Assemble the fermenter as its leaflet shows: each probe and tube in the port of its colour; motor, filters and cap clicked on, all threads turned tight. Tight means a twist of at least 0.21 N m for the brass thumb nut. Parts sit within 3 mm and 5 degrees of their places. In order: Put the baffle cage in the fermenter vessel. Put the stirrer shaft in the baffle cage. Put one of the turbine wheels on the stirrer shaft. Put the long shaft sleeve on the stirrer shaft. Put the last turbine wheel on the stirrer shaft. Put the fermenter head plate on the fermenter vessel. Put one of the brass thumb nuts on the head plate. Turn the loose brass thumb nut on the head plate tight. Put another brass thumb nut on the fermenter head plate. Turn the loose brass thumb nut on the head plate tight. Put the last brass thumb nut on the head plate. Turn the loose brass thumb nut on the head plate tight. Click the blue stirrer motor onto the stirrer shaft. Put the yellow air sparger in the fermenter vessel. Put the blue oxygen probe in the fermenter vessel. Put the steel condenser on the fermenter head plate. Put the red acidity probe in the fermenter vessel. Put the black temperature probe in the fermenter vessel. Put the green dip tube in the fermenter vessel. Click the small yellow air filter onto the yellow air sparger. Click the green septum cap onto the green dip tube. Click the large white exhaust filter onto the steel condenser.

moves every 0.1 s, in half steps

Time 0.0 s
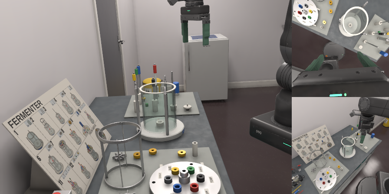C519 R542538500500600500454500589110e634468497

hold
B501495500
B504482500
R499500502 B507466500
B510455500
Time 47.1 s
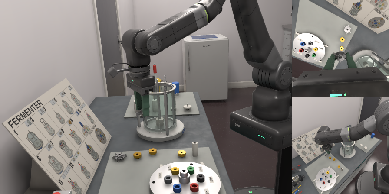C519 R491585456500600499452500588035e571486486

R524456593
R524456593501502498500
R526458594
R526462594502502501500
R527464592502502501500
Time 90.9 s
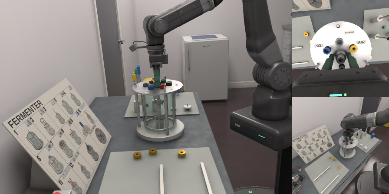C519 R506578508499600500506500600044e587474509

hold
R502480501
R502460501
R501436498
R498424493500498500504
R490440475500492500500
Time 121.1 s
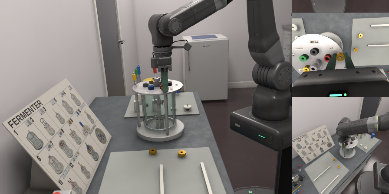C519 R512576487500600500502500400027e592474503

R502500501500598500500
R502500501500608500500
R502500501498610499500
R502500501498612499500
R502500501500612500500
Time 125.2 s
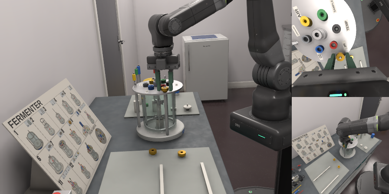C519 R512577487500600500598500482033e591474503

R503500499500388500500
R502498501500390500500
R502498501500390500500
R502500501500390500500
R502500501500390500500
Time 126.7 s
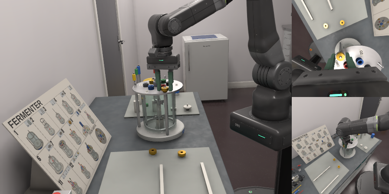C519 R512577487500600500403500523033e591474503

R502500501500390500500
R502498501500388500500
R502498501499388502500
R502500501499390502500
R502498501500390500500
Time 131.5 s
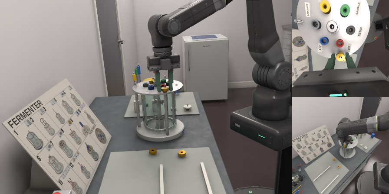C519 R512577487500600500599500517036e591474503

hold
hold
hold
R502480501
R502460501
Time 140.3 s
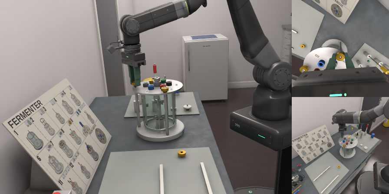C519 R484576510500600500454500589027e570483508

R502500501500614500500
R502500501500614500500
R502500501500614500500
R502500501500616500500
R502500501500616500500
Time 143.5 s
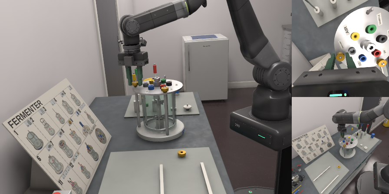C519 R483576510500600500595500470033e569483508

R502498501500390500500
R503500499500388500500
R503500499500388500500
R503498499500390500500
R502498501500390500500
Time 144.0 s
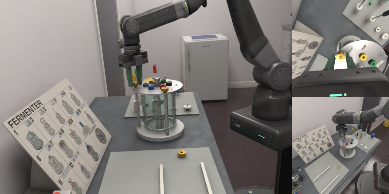C519 R483576510500600500575500566033e569483508

R502498501500390500500
R503498499500390500500
R504498500500390500500
R504498500500390500500
R502498501500390500500
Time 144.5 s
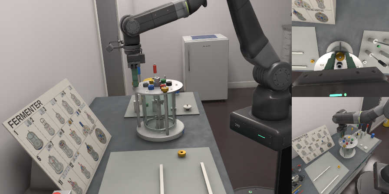C519 R484576510500600500482500598033e570482508

R502498501500390500500
R503498499500390500500
R503498499500390500500
R503498499500390500500
R502500501500390500500
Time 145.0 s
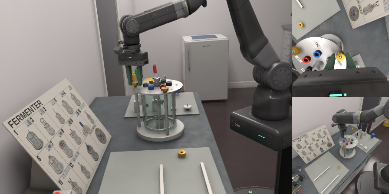C519 R484576510500600500406500535033e569483508

R502500501500390500500
R503498499500390500500
R503498499499390502500
R503498499499390502500
R502498501500390500500
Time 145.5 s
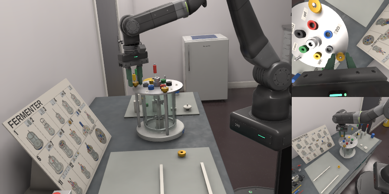C519 R484576510500600500421500438033e569483508

R502498501500390500500
R502498501500392500500
R504498500499410502500
R503498499499432502490
R503498499500462500500
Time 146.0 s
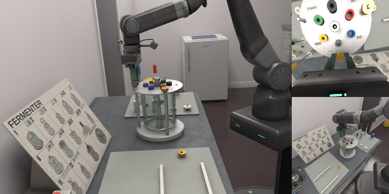C519 R483576510500600500490500400032e570483508

hold
hold
R502500501500506500500
R502500501500526500495
R502500501500552500500
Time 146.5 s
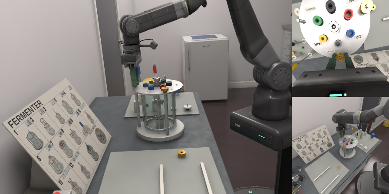C519 R483576510500600500479500402027e569483508

R502500501502580501500
R502500501502598501500
R502500501500608500500
R502500501500610500500
R502500501500610500500
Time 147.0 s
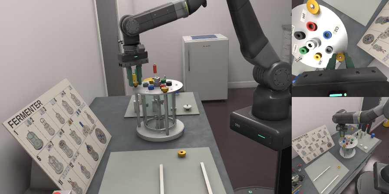C519 R483576510500600500409500459027e569483508

R502500501500610500500
R502500501500610500500
R502500501500610500500
R502500501500610500500
R502500501500610500500
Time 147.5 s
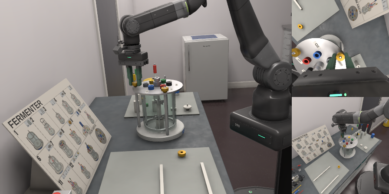C519 R483576510500600500417500556027e569483508

R502500501500612500500
R502500501500612500500
R502500501500610500500
R502500501500610500500
R502500501500610500500
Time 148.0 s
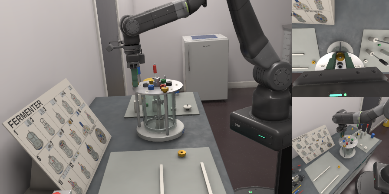C519 R483576510500600500506500600027e569483508

R502500501500610500500
R502500501500610500500
R502500501500610500500
R502500501500610500500
R502500501500610500500
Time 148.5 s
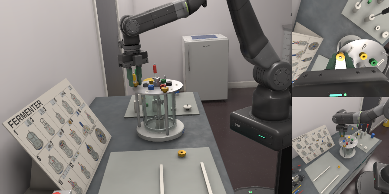C519 R483576510500600500589500547027e569483508

R502500501500612500500
R502500501500612500500
R502500501500610500500
R502500501500610500500
R502500501500610500500
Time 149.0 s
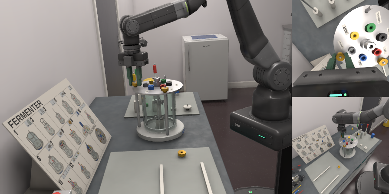C519 R483576510500600500585500448027e569483508

R502500501500606500500
R502500501500590500500
R502500501500568500500
R502500501500538500500
hold
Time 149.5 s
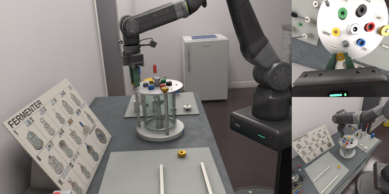C519 R483576510500600500539500408027e569483508

hold
R502500501500500500510
R502500501500500500506
hold
hold
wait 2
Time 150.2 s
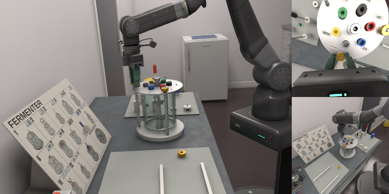C519 R483576510501600500539500408033e569483508

R504496500499496502500
R504496500499474502500
R503498499500448500500
R503500499500422500500
R503498499500402500500
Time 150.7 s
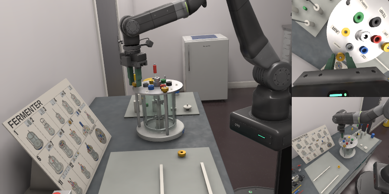C519 R483576510500600500576500434033e569483508

R502496501500392500500
R502498501500390500500
R502500501500390500500
R503498499500390500500
R503498499500390500500
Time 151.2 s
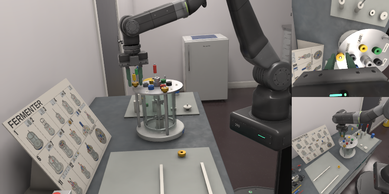C519 R483576510500600500598500521033e569483508

R503498499500388500500
R502498501500388500500
R502498501500390500500
R503500499500390500500
R503500499500390500500
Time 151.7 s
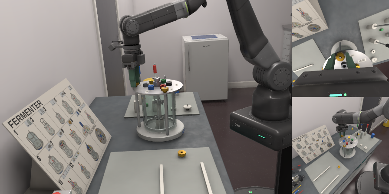C519 R483576510500600500522500597033e569483508

R503498499500390500500
R502498501500390500500
R502498501500390500500
R504498500500390500500
R504498500500390500500
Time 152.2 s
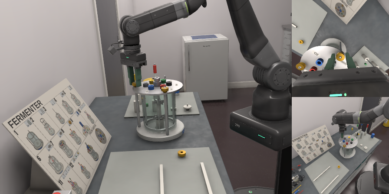C519 R484576510500600500428500570033e569483508

R503498499500390500500
R502498501500390500500
R502498501500390500500
R502498501499390502500
R503500499499390502500
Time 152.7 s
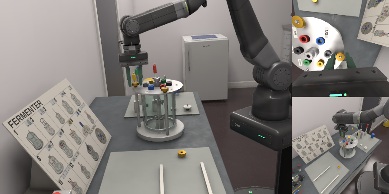C519 R483576510500600500403500475033e569483508

R503498499500390500500
R503498499500390500500
R503498499500390500500
R502498501500392500500
R502498501500410500500
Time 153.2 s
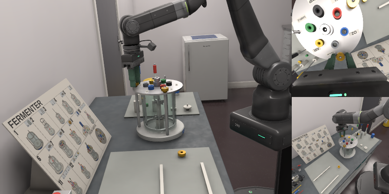C519 R483576510500600500461500408033e569483508

R502500501500434500490
R503500499500464500500
R503498499499486502500
hold
hold
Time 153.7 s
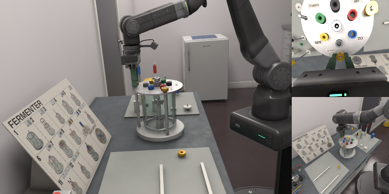C519 R483576510500600500493500400027e569483508

hold
R504498501500506500500
R504498501500526500495
R504498501500552500500
R504498500500580500500
R504498500500600500500
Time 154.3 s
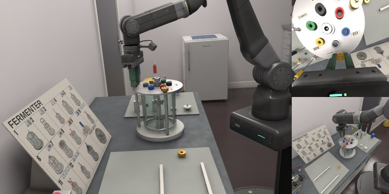C519 R483576510500600500458500409027e570483508

R504498500500608500500
R504498500500612500500
R503498499500612500500
R503498499500612500500
R503498499500612500500
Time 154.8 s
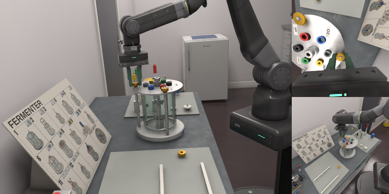C519 R483576510500600500401500489027e569483508

R502498501500610500500
R502498501500610500500
R502498501500610500500
R503498499500610500500
R502498501500610500500
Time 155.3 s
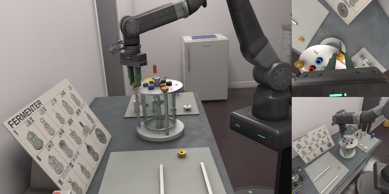C519 R484576510500600500439500579027e569483508

R502498501500610500500
R502498501499610502500
R502498501499610502500
R502498501500612500500
R502498501500612500500
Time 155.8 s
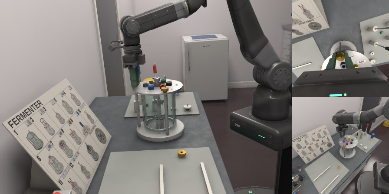C519 R484576510500600500536500593027e569483508

R502498501500610500500
R502498501500610500500
R502498501500610500500
R502498501500610500500
R502498501500610500500
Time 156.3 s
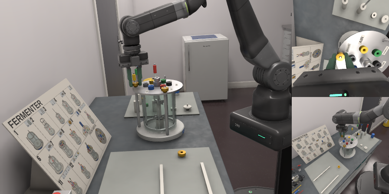C519 R483577510500600500599500517027e569483508

R502498501500610500500
R502498501500610500500
R504498501500610500500
R504498501500608500500
R504498501500590500500
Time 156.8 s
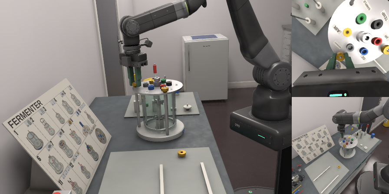C519 R483577510500600500566500425027e569483508

R504498501500568500500
R504498501500538500500
hold
hold
R504498501500500500510
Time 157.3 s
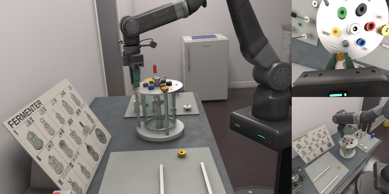C519 R483577510500600500539500408027e569483508

R504498501500500500506
hold
hold
R503498499500494500500
R501498498500474500500
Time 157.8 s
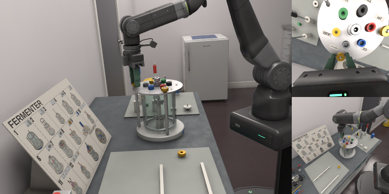C519 R484576510500600500540500408033e569483508

R503498499500448500500
R503500499500420500500
R503498499500400500500
R503498499500392500500
R502498501500390500500
